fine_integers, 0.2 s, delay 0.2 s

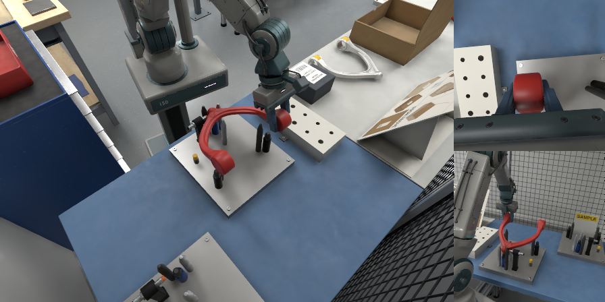R 585 158 191, 27 7 -96, 21 -98 -1, 36. Camera 934 -163 711, -53 24 -81, 47 88 -4
58532,15785,19109,-30531,-3242,-4360,3565

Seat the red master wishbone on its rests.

59466,15893,14961,-31105,-3224,-1552,0
